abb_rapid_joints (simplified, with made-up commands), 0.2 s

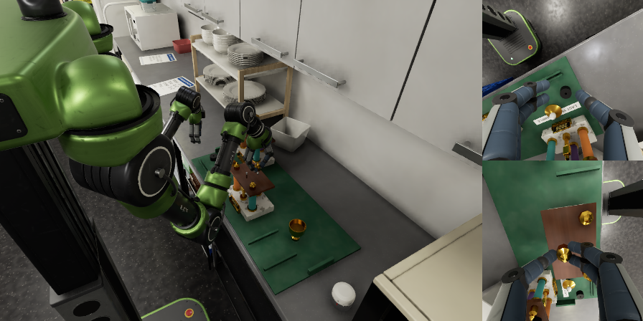R joints -39 21 109 -26 -98 -149, 504 64 1199, -1 -1 -100, -100 4 1, 15, tips 0 -16 145, 12 16 147, -12 15 147. L joints 26 -3 130 -19 -91 -156, 402 422 1142, 0 0 -100, 55 84 0, 39, tips 0 28 145, 12 -28 147, -12 -28 146. Torso joints 827. Base. Camera 82 -623 1856, 36 70 -62, 89 -46 -1
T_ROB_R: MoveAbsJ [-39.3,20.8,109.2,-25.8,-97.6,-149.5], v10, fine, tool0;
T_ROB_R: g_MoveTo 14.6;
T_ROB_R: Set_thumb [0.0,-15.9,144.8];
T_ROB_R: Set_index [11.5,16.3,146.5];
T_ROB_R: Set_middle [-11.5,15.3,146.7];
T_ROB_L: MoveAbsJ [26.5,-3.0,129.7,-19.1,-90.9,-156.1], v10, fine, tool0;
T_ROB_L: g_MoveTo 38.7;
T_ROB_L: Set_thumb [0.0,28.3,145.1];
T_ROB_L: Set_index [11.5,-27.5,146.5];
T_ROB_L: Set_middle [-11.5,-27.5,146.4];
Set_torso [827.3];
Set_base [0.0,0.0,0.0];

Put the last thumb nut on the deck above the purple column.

T_ROB_R: MoveAbsJ [-39.8,21.7,104.6,-25.1,-93.5,-148.0], v150, fine, tool0;
T_ROB_R: g_MoveTo 0.4;
T_ROB_R: Set_thumb [0.0,-5.9,141.6];
T_ROB_R: Set_index [11.5,7.4,143.5];
T_ROB_R: Set_middle [-11.5,6.6,143.7];
T_ROB_L: MoveAbsJ [26.4,-3.1,129.8,-19.1,-90.9,-156.1], v10, fine, tool0;
T_ROB_L: g_MoveTo 39.0;
T_ROB_L: Set_thumb [0.0,28.4,145.0];
T_ROB_L: Set_index [11.5,-27.7,146.4];
T_ROB_L: Set_middle [-11.5,-27.5,146.1];
